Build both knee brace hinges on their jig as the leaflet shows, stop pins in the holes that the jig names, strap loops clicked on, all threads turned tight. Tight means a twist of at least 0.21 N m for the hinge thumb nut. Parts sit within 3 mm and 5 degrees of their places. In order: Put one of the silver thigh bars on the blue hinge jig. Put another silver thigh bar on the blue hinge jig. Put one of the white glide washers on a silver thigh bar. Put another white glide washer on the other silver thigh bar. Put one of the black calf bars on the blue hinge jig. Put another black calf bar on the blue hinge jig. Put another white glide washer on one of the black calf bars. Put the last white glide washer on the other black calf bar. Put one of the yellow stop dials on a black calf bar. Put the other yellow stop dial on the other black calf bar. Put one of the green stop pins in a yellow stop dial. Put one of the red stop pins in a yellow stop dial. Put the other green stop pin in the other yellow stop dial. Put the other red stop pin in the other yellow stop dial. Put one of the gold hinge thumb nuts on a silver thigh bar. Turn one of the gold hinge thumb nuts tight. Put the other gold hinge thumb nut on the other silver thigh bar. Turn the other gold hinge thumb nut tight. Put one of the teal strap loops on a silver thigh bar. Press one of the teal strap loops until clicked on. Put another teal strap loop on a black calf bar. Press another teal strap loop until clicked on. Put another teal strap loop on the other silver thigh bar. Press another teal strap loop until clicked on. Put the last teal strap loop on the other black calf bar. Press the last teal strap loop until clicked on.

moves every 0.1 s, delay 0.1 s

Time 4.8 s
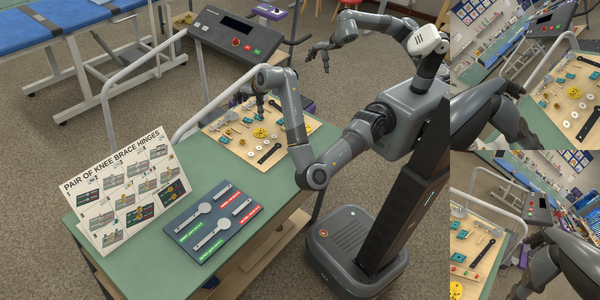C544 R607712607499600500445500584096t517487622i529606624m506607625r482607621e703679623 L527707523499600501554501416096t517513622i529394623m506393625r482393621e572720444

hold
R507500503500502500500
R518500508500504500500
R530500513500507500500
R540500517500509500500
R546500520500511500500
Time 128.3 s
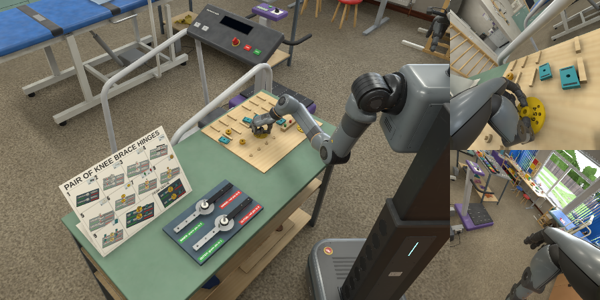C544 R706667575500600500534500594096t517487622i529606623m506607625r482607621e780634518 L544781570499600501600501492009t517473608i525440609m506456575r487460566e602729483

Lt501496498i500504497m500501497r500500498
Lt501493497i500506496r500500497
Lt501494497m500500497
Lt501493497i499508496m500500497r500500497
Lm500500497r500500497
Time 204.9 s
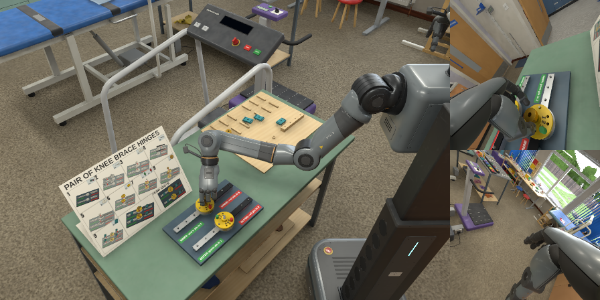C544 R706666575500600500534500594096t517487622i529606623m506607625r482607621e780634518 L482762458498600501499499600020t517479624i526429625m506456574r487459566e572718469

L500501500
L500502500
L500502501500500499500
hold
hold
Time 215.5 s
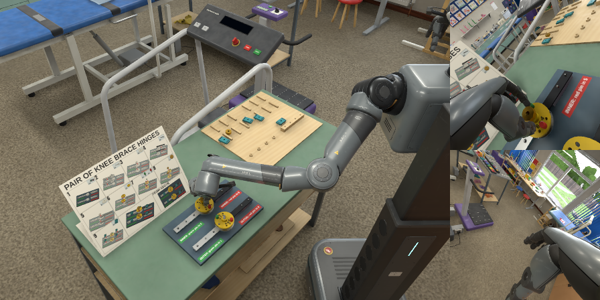C544 R706666575500600500534500594096t517487622i529606623m506607625r482607621e780634519 L480763459501600500548500412019t517478624i526431625m506455563r487458557e572696425

L500499500500449501500i500499500
L500500500500449501500e531532519
L501501500500447501500
L501501500499444501500m500501503r500500503
L501501500499443500500m500501505r500500504
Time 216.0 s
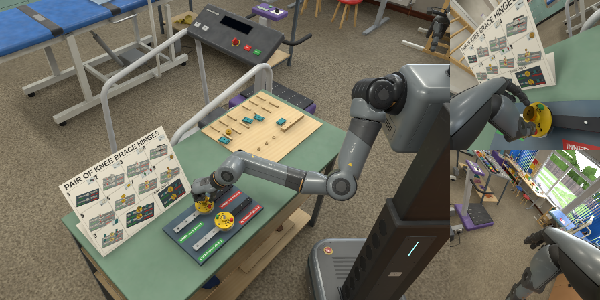C544 R706666575500600500534500594096t517487622i529606623m506607625r482607621e780633519 L481763458500600502600500492020t517479624i526430625m506456568r487459561e591714431

L502501501499442500500r500500504
L502502501499441500500i500499500m500500503r500500503
L501501501499441500500
L501500501499441499500m500500501
L502500501499441499500m500500501r500500501
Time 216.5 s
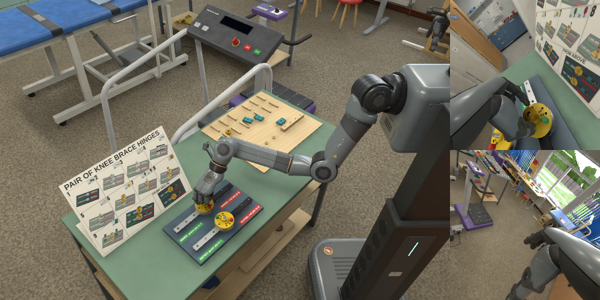C544 R706667575500600500534500594096t517487622i529606623m506607625r482607621e780633518 L481763458499600503552499586020t517479624i526429625m506457574r487460566e586724459

L503500502498453499500
L502499502498476499500
L501499500499493499500
L501500499500499499500
hold
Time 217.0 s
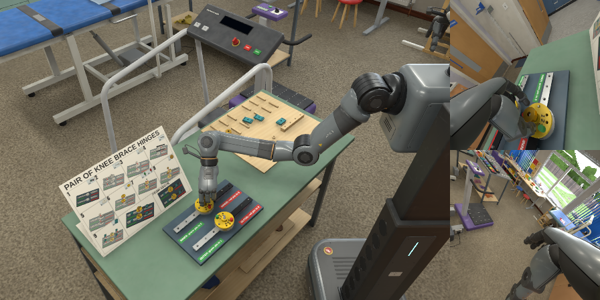C544 R706667575500600500534500594096t517487622i529606623m506607625r482607621e780633518 L482763458499600501499499600020t517479624i526429625m506457575r487460567e573719475

L500500500500501500500t500495500i500505500
L500500500500503499500
L501500500500504499500t500495500i500505500
L501500499500504500500t500502500i499505500
L500500499500506500500i500505500
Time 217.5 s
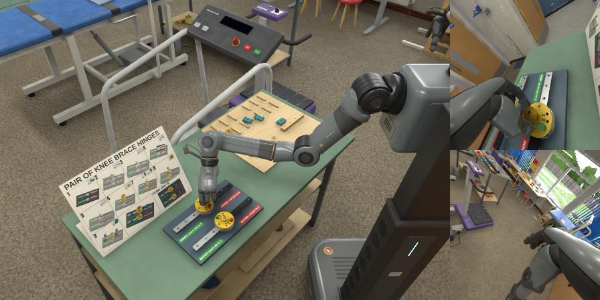C544 R706667575500600500534500594096t517487622i529606623m506607625r482607621e780633518 L482763458500600501503499600014t517475624i525434625m506457575r487460567e573719474

L500501499500509500500t501493499i500505499r500500499
L499501500500520500500t501485497i499511496m500500497r500500497
L498502500500539500500t502479495i499516494
L498502499500552500500t502481495i499516494m500500497r500500497
L498502499501557500500i498517493m500500497r500500497
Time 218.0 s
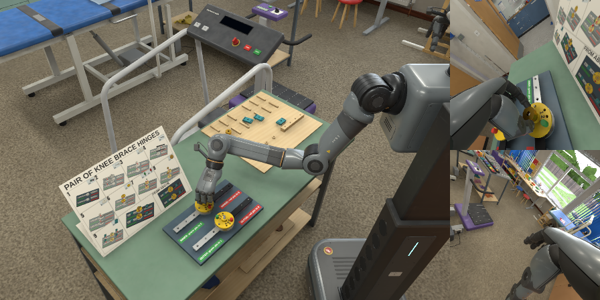C544 R706667575500600500534500594096t517487622i529606623m506607625r482607621e780633518 L482764458500600500547500588011t515474623i525437625m506457572r487459564e581723467

L498502500501558500500m500500497r500500497e528498451
L498502500500558500500t504482495m500500497r500500497
L498502501501558500500
L499502501501556499500i499517494m500500497r500499497
L499503501501555499500
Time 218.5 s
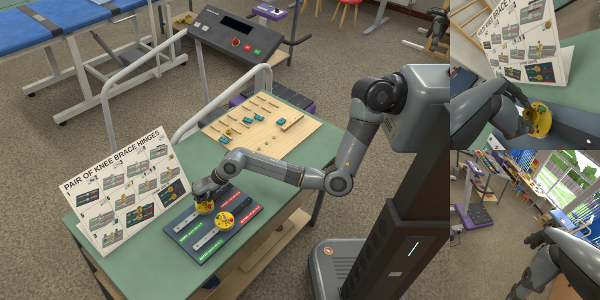C544 R706667575500600500534500594096t517487622i529606623m506607625r482607621e780634519 L480764458500600500600500498010t515473623i525436624m506456568r487459560e593720441

L499503501501554499500m500500497r500499498
L500503501501552499500e469465477
L500504501501552499500
L500503502501553499500m500499499r500499499
L500503502501553498500
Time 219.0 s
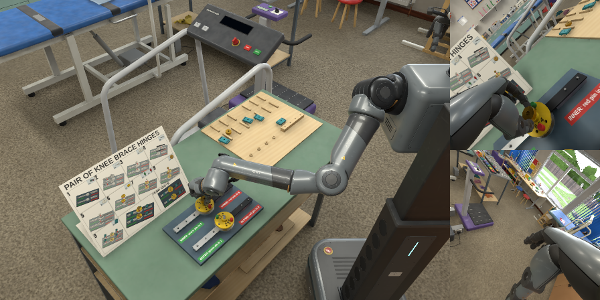C544 R706667575500600500534500594096t517487622i529606623m506607625r482607621e780633518 L480764459499600499552500414010t515473623i525436624m506456565r487458557e579702425

L500504502501552498500
L501503502501537499500
L501502501500516499500
hold
hold
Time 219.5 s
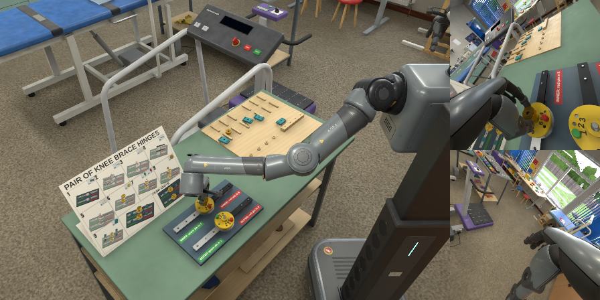C544 R706667575500600500534500594096t517487622i529606623m506607625r482607621e780634518 L480764460499600500490500400011t515473623i525436624m506455564r486457556e559692437

L500502500500498499500t503488498i499512497
L500501500500497499500t501497499i500503499
L501500500500497500500t500501500i500499500
L500499500500496500500t500501500i500499500
L500498500500492500500t501502500i500498500
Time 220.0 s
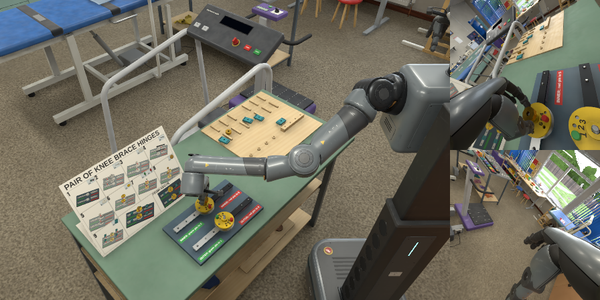C544 R706667575500600500534500594096t517487622i529606623m506607625r482607621e780634518 L480764460499600500494500400014t515475623i525435625m506455564r486457556e560692436

L500498499500486500500t501502500i500498500
L500499498500468500500t501503500i500497500
L500500498500451500500t500502500
L501499497500447500500t500501500m500500501r500500501e548521478
L501499498500448501500i500499500m500501503r500501503
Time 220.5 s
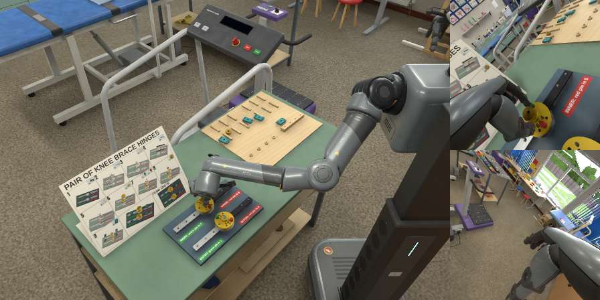C544 R706666575500600500534500594096t517487622i529606623m506607625r482607621e780633519 L480763459501600500549499413018t515478623i525431625m506455564r486457556e573698426

L501500500500449501500t501500500i500498500m500500506r500501505
L501500501500450501500m500500506r500501505e531532518
L500500500500448501500m500500504r500501504
L500501500499445501500m500500504r500501504
L501501500499442501500r500501503
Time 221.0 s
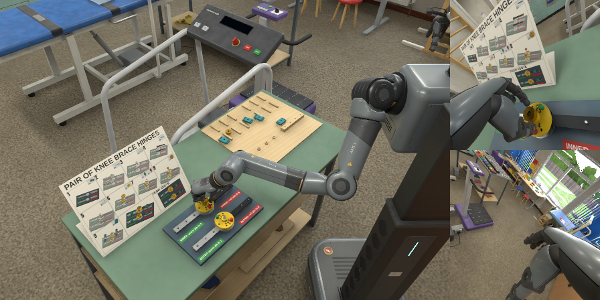C544 R706666575500600500534500594096t517487622i529606623m506607625r482607621e780633519 L480763458501600501600499493019t516478623i526430625m506456571r487459563e591713430

L502501500499441500500m500500503r500501503
L502501500498441500500
L502501501498441500500r500500501
L502501501499442500500
L502500501499442499500e458486545
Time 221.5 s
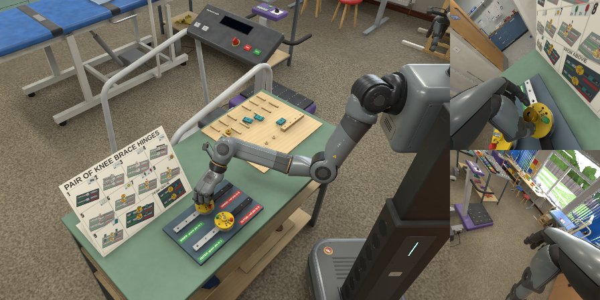C544 R706666575500600500534500594096t517487622i529606623m506607625r482607621e780633518 L482763458499600502551499586019t516478623i526429625m506456574r487460566e586724458

L502499502498452499500
L501498501498475499500
hold
hold
hold
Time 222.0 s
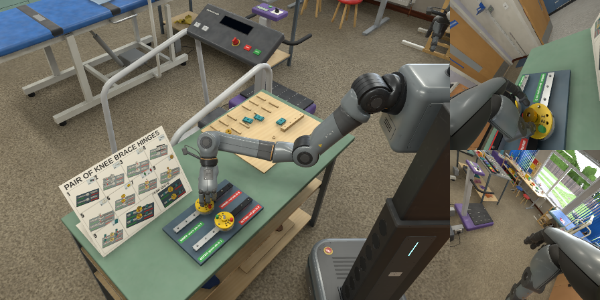C544 R706667575500600500534500594096t517487622i529606623m506607625r482607621e780633518 L482763458500600500499500600019t516479623i526429625m506456574r487460566e572718473

hold
L499501501500502500500t501498500i500501500
L499501501500503500500t501496500i500504500
L500501500500504500500
L501500499500505500500t500501500i500504500
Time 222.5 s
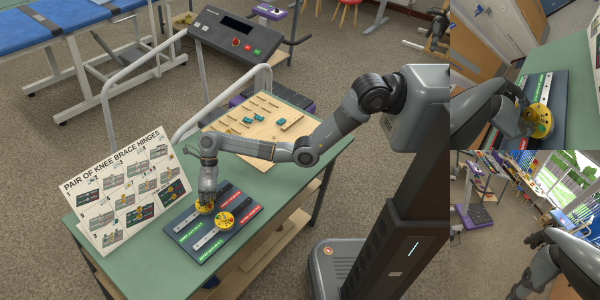C544 R706667575500600500534500594096t517487622i529606623m506607625r482607621e780633518 L482763458500600500502500600016t517477623i525432625m506456574r487460566e572719473

L501500499500508500500i500504500
L500501499500513500500i500504500
L498501499501531500500i500502500
L498502499501549500500t501493499i500505498
L499501499500556500500t501487498i499511497m500500497r500500497e536507453
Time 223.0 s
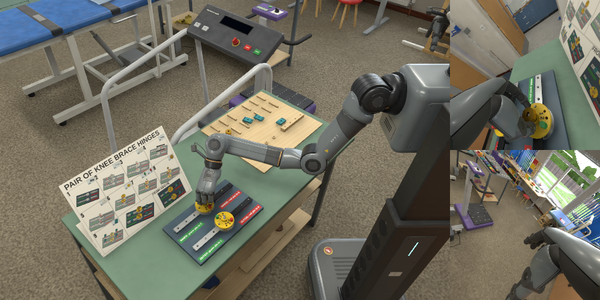C544 R706667575500600500534500594096t517487622i529606623m506607625r482607621e780633518 L481764458500600501539499592016t517478623i525436625m506456574r487460566e579722467

L499500499500558500500t501481496i499516494
L499501500501558500500i499517494m500500497r500500497
L498501501501558500500t502482496i498518494m500500497r500500497
L498501501501557500500m500500497r500500497
L499501500501556500500t505482496m500500497r500500497
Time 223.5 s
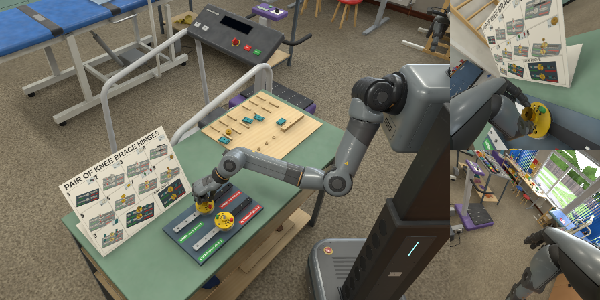C544 R706666575500600500534500594096t517487622i529606623m506607625r482607621e780633518 L481764458500600500600500507012t514475623i525437625m506456570r487460562e592720441

L499501500501553499500
L499502500501551499500m500500497r500499497
L499502500501551499500e466468488
L499502501501551499500
L499502501501551499500m500499497r500499499
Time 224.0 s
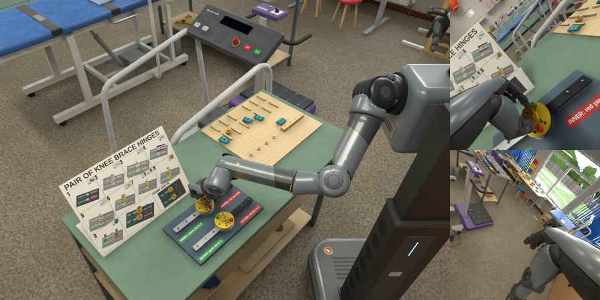C544 R706667575500600500534500594096t517487622i529606623m506607625r482607621e780634518 L480764459500600499560500420012t516475623i525437625m506456566r487459558e581701423

L499502502501552499500
L499502502501548499500
L499501501501528500500
L499501501500509500500
hold
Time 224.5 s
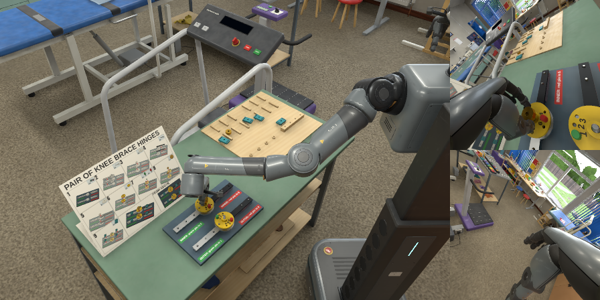C544 R706667575500600500534500594096t517487622i529606623m506607625r482607621e780634518 L480764460499600501491501400013t516475623i525437625m506455563r487458557e559692436

hold
hold
L500501500500499499500t504485496i499515494r500499499
L500500500500498499500t501494499i499506498
L500498500500497500500t500501500i500499500r500501500
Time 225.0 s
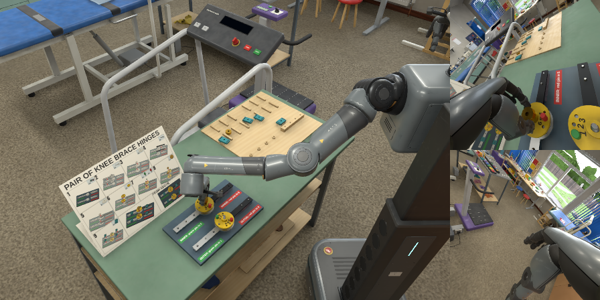C544 R706667575500600500534500594096t517487622i529606623m506607625r482607621e780634518 L480764460500600501492501400013t515475623i525437625m506455563r486457557e559692437

L500497500500496500500i500499500r500501501
L500497499500492500500t500501500i500499500
L500498499500486500500t500502500i500498500
L500499499500469500500t500504500i500495500m500500501
L500500498499452500500t501503500i500494500m500501505r500501504e546518470
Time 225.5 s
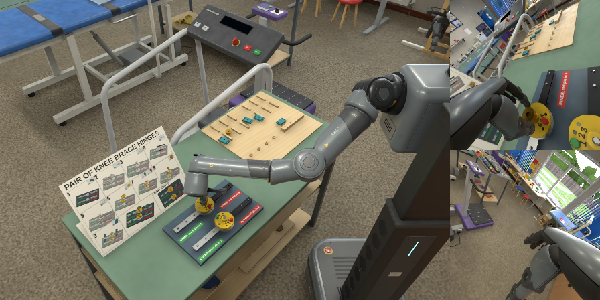C544 R706666575500600500534500594096t517487622i529606623m506607625r482607621e780634518 L480763460500600500511500401017t515478624i525434625m506455563r487458557e563693432

L501500497500446501500t501501500i500496500m500500506r500502506e551526481
L501499498501447501500t501499500m500500506r500502506e545528494
L501499500500449501500t501499500m500500506r500500505
L501500501500450501500m500501505e530533518
L500501501500448501500
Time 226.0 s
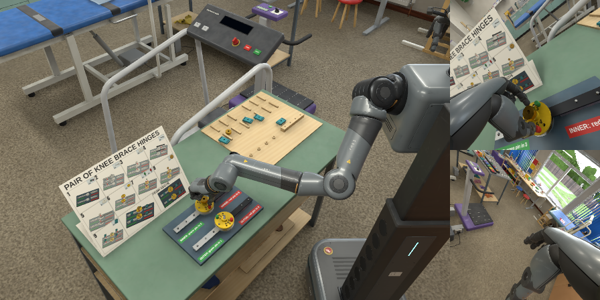C544 R706667575500600500534500594096t517487622i529606623m506607625r482607621e780633519 L480763458501600500589499454020t516479624i526429625m506456572r487460565e586705424

L501501500499445501500m500500502r500500501
L502501500498443501500
L502501500499441500500r500500501
L502501500499441500500
L501501501498441500500
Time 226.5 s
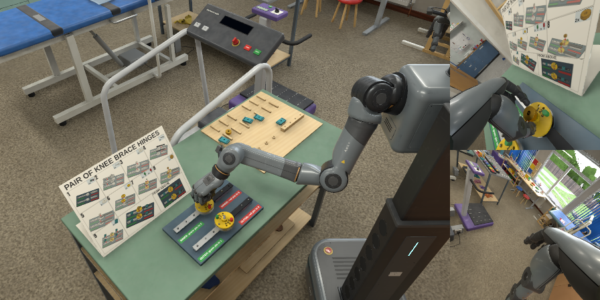C544 R706666575500600500534500594096t517487622i529606623m506607625r482607621e780634518 L481763458500600502583499555020t517479624i526429625m506456575r487460567e591722447

L502501501498441499500
L502500501499441499500e458485545
L502499502499453499500
L502499502498476499500
L501500500499493499500
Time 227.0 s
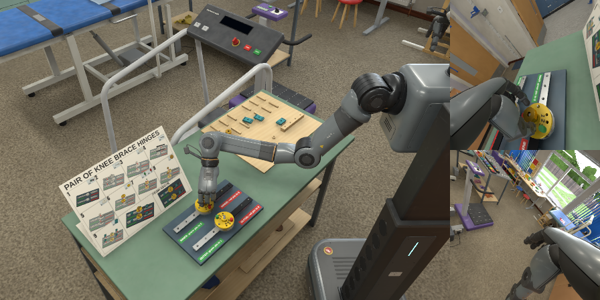C544 R706667575500600500534500594096t517487622i529606623m506607625r482607621e780633518 L482764458500600501501499600020t517479624i526429625m506456575r487460567e574719472

L501499500
hold
L500500500500501500500t500495500i499505500
L500500500500503500500
L500500500500504500500t500495500i499505500
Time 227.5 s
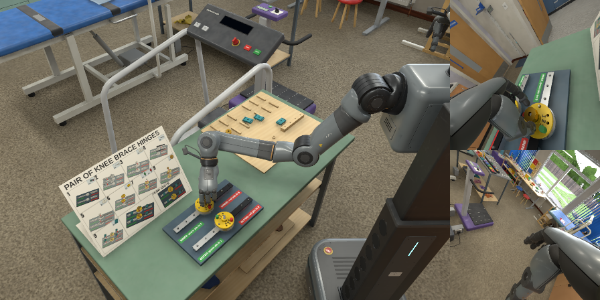C544 R706667575500600500534500594096t517487622i529606623m506607625r482607621e780633518 L482763458500600501500499600017t517477624i525431625m506456575r487460567e572718473

L500500499500504500500t500501500i499505500
L500500499500506500500i499505500
L500501499500509500500t501496499i500503499
L499502500500519500500t501487497i499508497m500500498r500500498
L498502500500538500500t502480495i499514495m500500497r500500497
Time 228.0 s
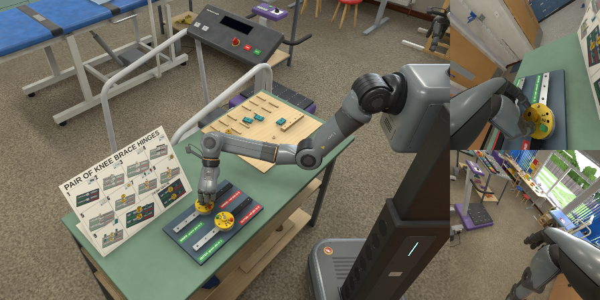C544 R706666575500600500534500594096t517487622i529606623m506607625r482607621e780633518 L482763458500600500514500599014t517476624i525436625m506456575r487460567e575720471

L498502499500553500500t502480495i499517494m500500497r500500497
L499502499501558499500m500500497r500500497e535505451
L498502499501558499500m500500497r500500497
L498503500501558500500m500500497r500500497
L498503501501558500500m500500497r500500497
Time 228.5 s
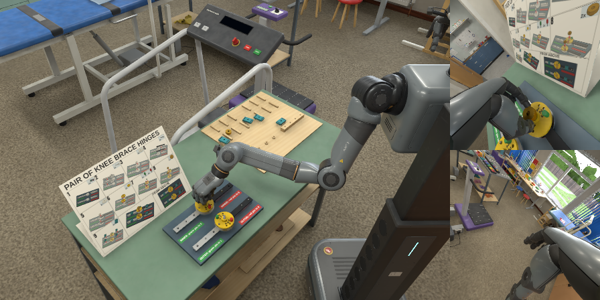C544 R706667575500600500534500594096t517487622i529606623m506607625r482607621e780634519 L481764458501600500586500551011t515473623i525436625m506456570r487460562e590723450

L499503501501557499500
L499503501501555499500t505483496m500500497r500499497
L499503501501552499500
L499504501501551499500m500500497
L500504501501551499500r500499499
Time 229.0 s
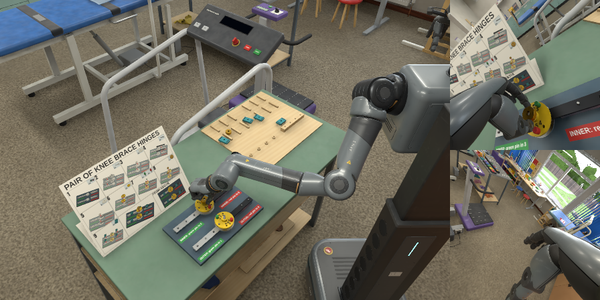C544 R706666575500600500534500594096t517487622i529606623m506607625r482607621e780634519 L480764458500600499582500443011t515473623i525436625m506456566r487459558e587707425

L500504501501551499500e459479511
L500504502501551499500e454484525
L500504503500552498500e448482537
L500503502500541498500
L500503501501520499500
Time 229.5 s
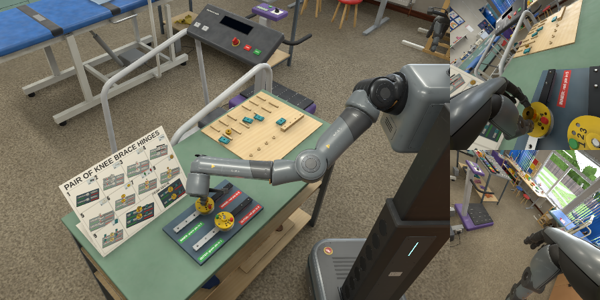C544 R706667575500600500534500594096t517487622i529606623m506607625r482607621e780633518 L480764460499600500501500400011t515474623i525436624m506456564r487458557e564694432

hold
hold
hold
L500502501500499499500t503491498i499509497
L500501501500497499500t501500500i500501500
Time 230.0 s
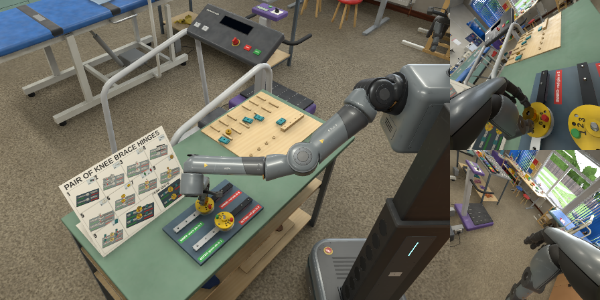C544 R706666575500600500534500594096t517487622i529606623m506607625r482607621e780634518 L480764460499600501491501400011t515474623i525436624m506456564r487458557e558692437

L500500500500496500500t500501500i500499500
L500499500500496500500t500501500i500498500
L500498500500493500500t500501500i500498500
L500499499500486500500t501502500i500497500
L500500499499468500500t501503500i500497500
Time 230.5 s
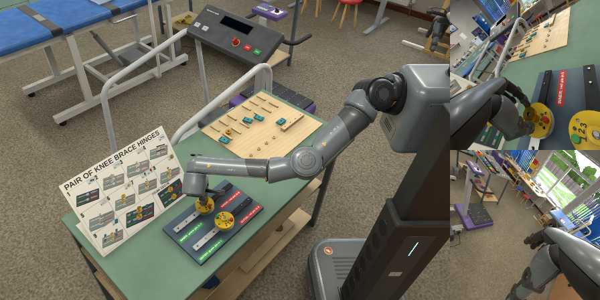C544 R706666575500600500534500594096t517487622i529606623m506607625r482607621e780634518 L480763460500600500502500400015t515477623i525434625m506456564r487458557e561693434

L501500498499451500500i500497500m500500501r500500501
L502499498500447501500t501501500i500497500m500501505r500501505e550526481
L501498499501448501500m500500506r500501505
L500499500501448501500m500500506r500501505e537530507
L500500500500448501500m500500506r500501505
